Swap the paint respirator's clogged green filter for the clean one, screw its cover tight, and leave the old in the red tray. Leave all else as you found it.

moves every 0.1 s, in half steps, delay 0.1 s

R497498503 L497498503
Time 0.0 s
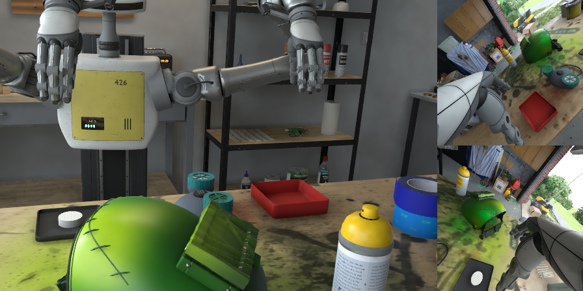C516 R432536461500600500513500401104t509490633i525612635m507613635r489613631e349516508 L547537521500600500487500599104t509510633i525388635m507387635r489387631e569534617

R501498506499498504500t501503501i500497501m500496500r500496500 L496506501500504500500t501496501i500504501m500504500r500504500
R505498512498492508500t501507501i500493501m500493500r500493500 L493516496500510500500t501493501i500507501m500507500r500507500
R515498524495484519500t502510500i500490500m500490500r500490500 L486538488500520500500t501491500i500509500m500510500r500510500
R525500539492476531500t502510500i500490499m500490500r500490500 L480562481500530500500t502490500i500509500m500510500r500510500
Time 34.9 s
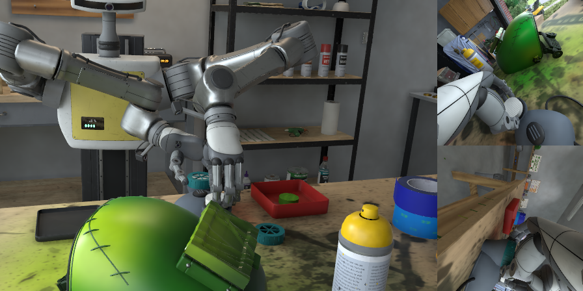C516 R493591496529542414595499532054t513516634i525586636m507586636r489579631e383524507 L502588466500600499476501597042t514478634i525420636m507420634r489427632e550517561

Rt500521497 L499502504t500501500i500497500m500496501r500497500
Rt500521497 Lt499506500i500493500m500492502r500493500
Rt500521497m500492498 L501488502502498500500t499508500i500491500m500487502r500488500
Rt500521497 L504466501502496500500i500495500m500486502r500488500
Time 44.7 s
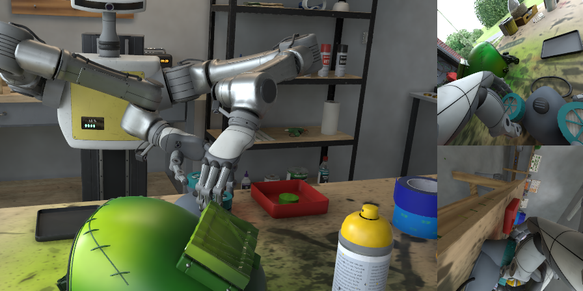C516 R493591496529542414595500532054t513516634i525585635m507585635r489579631e383523507 L503589466500600501542499591070t512492634i525406635m506406635r489406631e555524565

Rt501523496 L495498503498412500500
Rt501523496 L496498501499404498500
Rt501523496 L496498499499398498500e460490445
Rt501523496 L496496499499398498500
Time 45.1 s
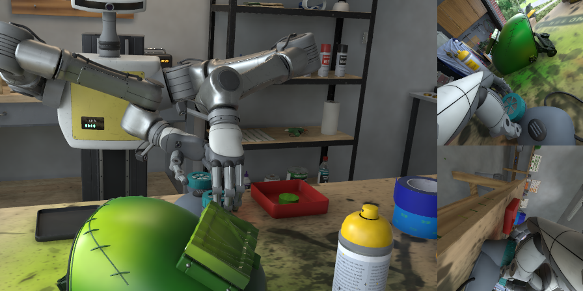C516 R493591496529542414595500531054t513516634i525585635m507585635r489579631e383523507 L503589466499600501465499594070t512492634i525406635m506406635r489406631e550523559

Rt501523496 L496494501499400498500
Rt501523496 L496496501500402498500e433490428
Rt501523496 L498496501501420496500t500497500i500503500m500503500r500504500
Rt501523496 L498496501501444496500t501493500i500507500m500507500r500508500
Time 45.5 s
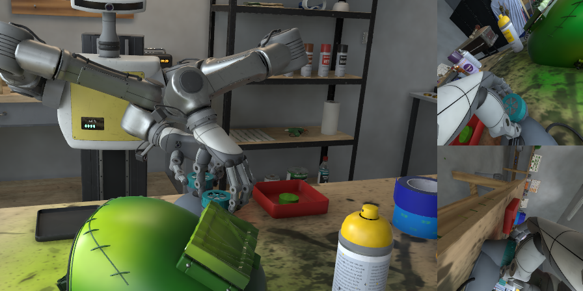C516 R493591496529542414595500531054t513516634i525585635m507585635r489579631e384523507 L503589466499600500413499549068t512491634i525407635m506407635r489407631e539520546

Rt501523496 L497496503501468496500t502490500i500510500m500510500r500510500
Rt501523496 L497496503500486498500t501491500i500511500m500511500r500505500
Rt501523496 L498496501t500496500i499501500m500499500r500502500
Rt501523496 Lt501486498i499505499m500499499
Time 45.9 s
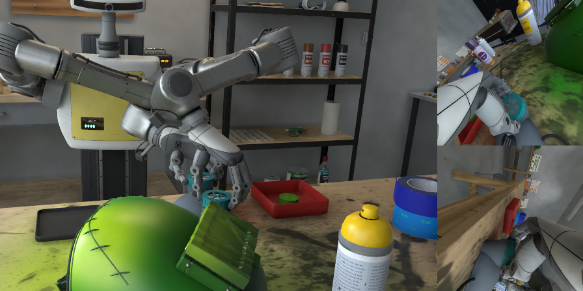C516 R493591496529542414595500531054t513516634i525585635m507585635r489579631e384523507 L503589466500600500407500536054t513485634i525415636m506415636r489416631e536520543

Rt501523496 Lt502476496i499510499m500502499
Rt501523496 Lt501476495i499513498m500505498
Rt501523496 L498496501500512500500t502475495i499517498m500509499r500501500
Rt501523496 L498496501500528500500t501475495i499518497r500504500e513498514
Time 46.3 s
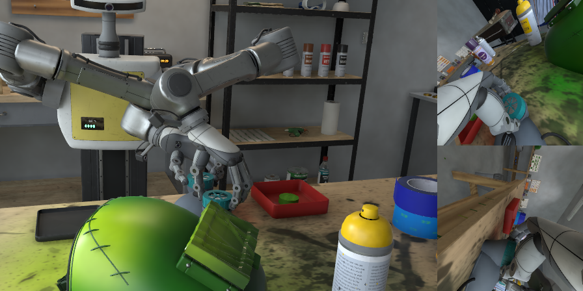C516 R493591496529542414595500532054t513516634i525585635m507585635r489579631e384523507 L502589466500600500407500537052t513481634i525413635m506414635r489416631e535520543

Rt501523496 L500498502500552500500t501475495m500509499
Rt501523496 L500498502500578500500t501475494
Rt501523496 L500498502500594502500t501474494e561516560
Rt501523496 L500498502498600501500t501474494
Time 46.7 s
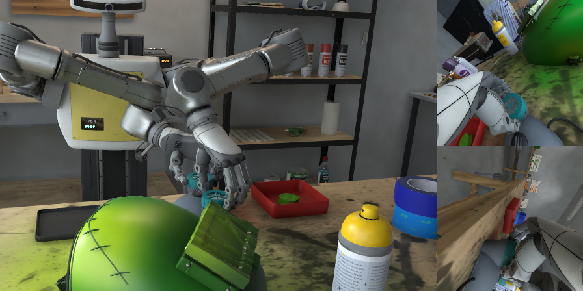C516 R493591496529542414595500531054t513516634i525585635m507585635r489579631e384523507 L502589466501600501433500575051t513482634i525414635m506415635r489419631e542521550

Rt501523496 L500498502498602501500t501474494e551514562
Rt501523496 L499498504500602502500t501474494
Rt501523496 L499498504500598502500t501474494
Rt501523496 L498498501499592504500t501475495
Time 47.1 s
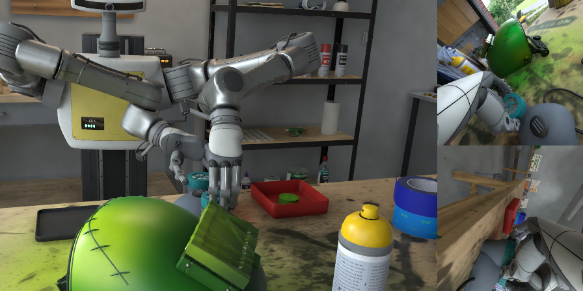C516 R493591496528542414595500531053t513516634i525585635m507585635r489579631e384524507 L503589466501600500512499599051t513482634i526414635m506415635r489419631e554523565

Rt501523496 L500498502500586502500t501475495
Rt501523496 L500498502500582502500t501475494
Rt501523496 L498498501501582502500t501475494e497548468
Rt501523496m499491498 L496498501502590500500t501475494e492570451
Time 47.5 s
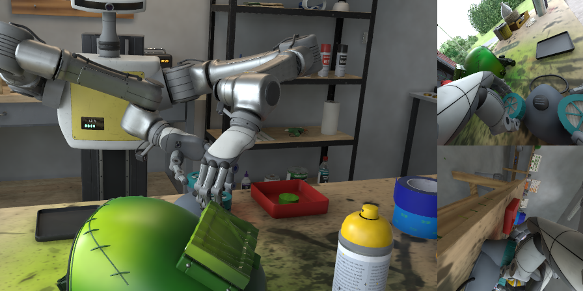C516 R493591496529542414595500531053t513516634i525585635m507585635r489579631e383524507 L503589466501600499569500573051t513482634i526414635m506415635r489419631e555528563

Rt501523497 L497498503502598500500t501475494
Rt501523497 L495498503501602502500t501475495
Rt501523496 L493498504502602500500t501475495
Rt501523496 L495498505502600499500t501475495e426530408
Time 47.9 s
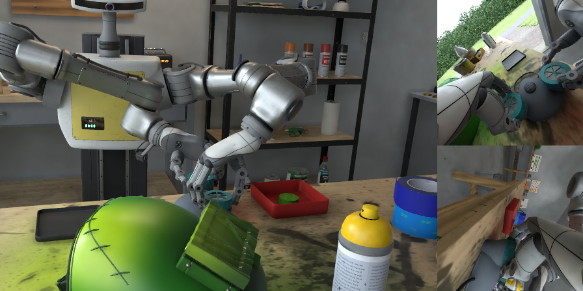C516 R493591496529542414595500532053t513516634i525585635m506585635r489579631e384523507 L503589466500600498600500506051t513482634i525414635m506415635r489419631e548539549

Rt501522496 L495498505504592499500t501481497i499512499m500506499
Rt501522496 L495496505504570499500t500493500i500504500m500502500
Rt501522497 L497498505502544499500t500499500i500499500m500499500
Rt501522497m500491498 L499498506502522499500t500499500r500499500
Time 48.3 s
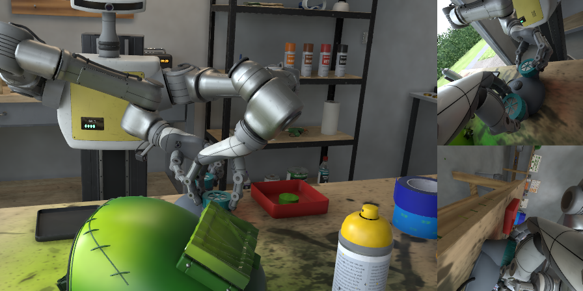C516 R493591496529542414595500532053t513516634i525585635m506585635r489579631e384523507 L503589466499600499589501455054t513484634i525414636m506415636r489419631e536542537

Rt501522496 L499498506503504497500t500499500i500498500m500498500r500498500
Rt501522496 L497498503500486498500t500500499r500498500e502494500
Rt501522496 L497498503500468498500t500501499i500497500m500497500r500496500
Rt501522497 L499496504500442498500t499506499i500494500m500494500r500491500
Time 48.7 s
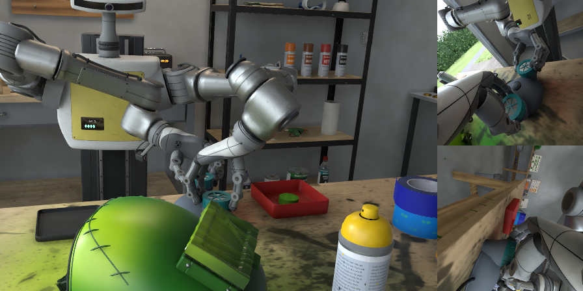C516 R493591496529542414595500532053t513516634i525585635m506585635r489579631e384523507 L503589466500600500591500459057t513486634i525412636m506413636r489417631e536541537

Rt501522496 L500496502500418500500t499508500i500493500m500493500r500489500
Rt501522496 L499498504500404502500i500496500m500496500e566482574
Rt501522496 L499498504498398501500t500502501i500499500
Rt501522497 L497496503498398501500i499501500e547462576
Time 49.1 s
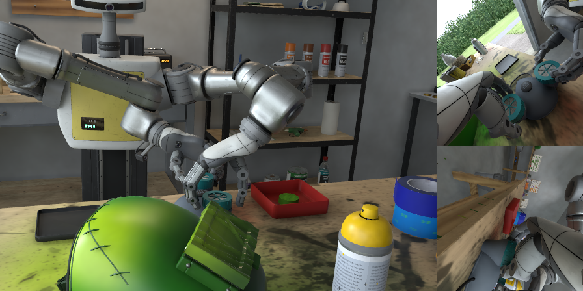C516 R493591496529542414595500532054t513516634i525585635m506585635r489579631e383523507 L503589466501600501596499529072t511494634i525405636m506406636r489406631e551537553

Rt501522497 L497496503498398501500t500498500
Rt501522496 L498496501498402501500
Rt501522496 L495496503496408501500
Rt501522497 L493496502496410501500
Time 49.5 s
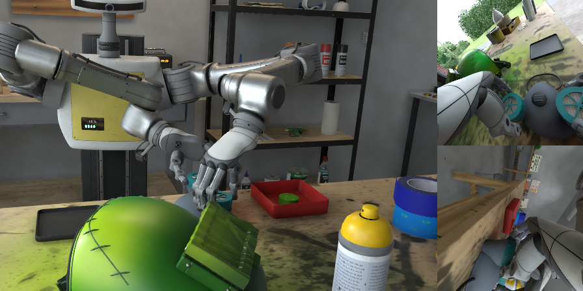C516 R493591496529542414595500532054t513516634i525585635m506585635r489579631e383524507 L503589466501600502559498581069t512492634i524406636m506406636r489406631e555530563

Rt501522497 L495496503498408501500
Rt501522497 L495498503498406500500
Rt501522496 L494498501498402500500e475496459
Rt501522496m500492498 L496496501496398499500
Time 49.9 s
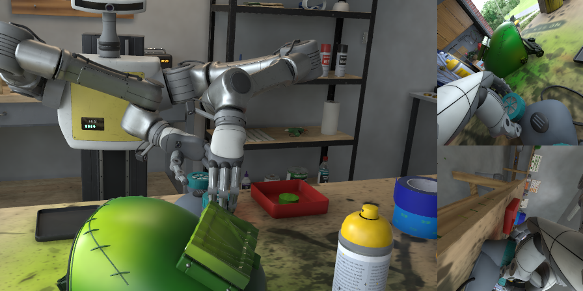C516 R493591496529542414595500531054t513515634i525585635m506585635r489579631e383523507 L503589466499600501484499599069t512492634i524406636m506406636r489406631e554527562

Rt501522497i499488499 L496496501499398498500
Rt500521497 L496498501500400498500e438492425
Rt501522496 L496496501500402498500
Rt501522496 L496496501501418496500t500497500i500503500m500504500r500504500
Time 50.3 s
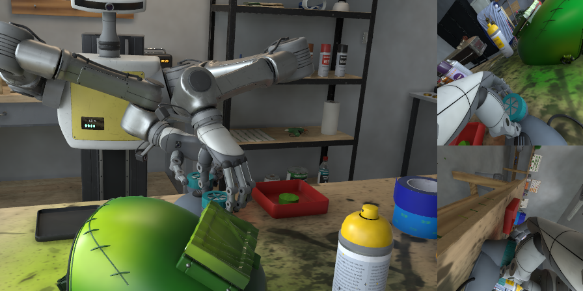C516 R493591496529542414595500531054t513515634i525585636m506585635r489579631e384523507 L503589466498600500426499568068t512490634i524406636m506406636r489406631e546526552

Rt500521496i499487498 L496496501501444496500t501493500i500506500m500507500r500507500
Rt500521497 L497496503501468496500t502490501i500509500m500510500r500510500
Rt500521497m500491498 L497496503500486498500t501496500i500510500m500505500r500505500
Rt501522496 L498498501t500502500i500505500m500505500r500505500
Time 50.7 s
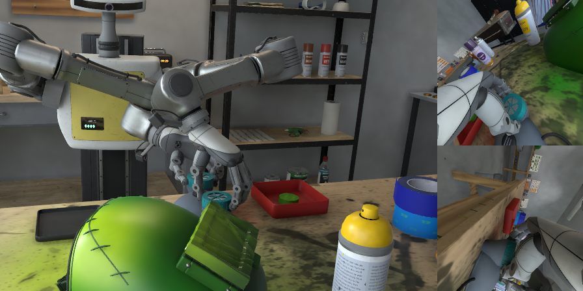C516 R493591496529542414595500531054t513515634i525585635m507585635r489579631e384523507 L503589466500600500407500536054t513485634i525414636m506414636r489415631e537525543

Rt501522496 Lt500495499i500502499m500502499r500504500
Rt501522496 Lt501483498i500506499m500504499
Rt501522496 L498498501499508498500t502474495i499511498m500505498
Rt501522496 L498496501498522500500t502474495i499513498m500507498
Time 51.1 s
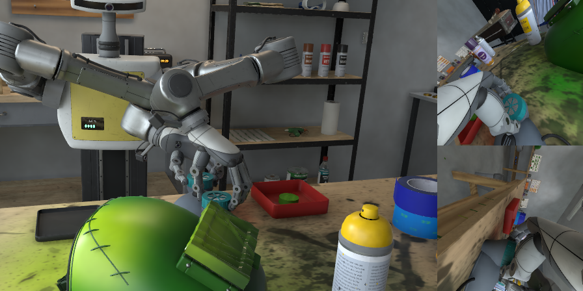C516 R493591496529542414595500531054t513515634i525585635m507585635r489579631e384523507 L503589466500600500408500538052t513483634i525415635m506415635r489419631e538525543

Rt501522496 L500498502500544500500t502473495i499516498m500510498r500501500e526496527
Rt501522496 L500498502500570500500t502474495r500502500
Rt501522496 L500498502500590500500t502474495
Rt501522496 L500498502500598502500t502474495m500509498
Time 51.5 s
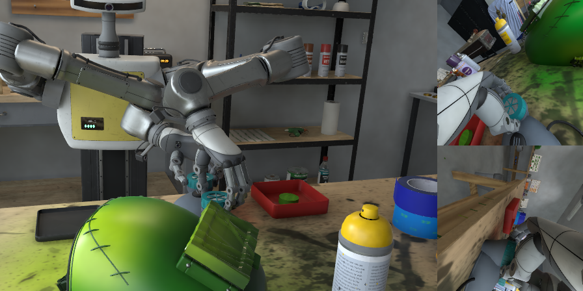C516 R493591496529542414595500531054t513515634i525585635m507585635r489579631e384523507 L502589466501600500429500571051t513483634i525415635m506415635r489420631e543525548

Rt501522496 L499498504500602502500t502474495e554512567
Rt500522496 L499498504500602502500t502474494
Rt500522496 L497498503500600502500t502474494
Rt500522497 L497498503500596502500t502474495
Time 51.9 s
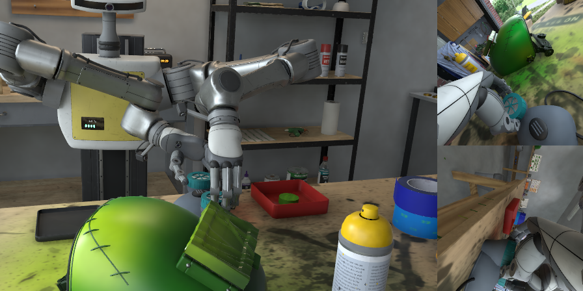C516 R493591496528542414595500531053t513515634i525585635m507585635r489579631e384523507 L503589466501600501497499600051t513482634i525414635m506415635r489421631e554527562

Rt500522497 L500498502499594504500t502475495
Rt500522496 L500498502500588502500t502475495
Rt500522496 L500498502500586502500t502475495e494530474
Rt500523496 L498498501502592500500t502475495
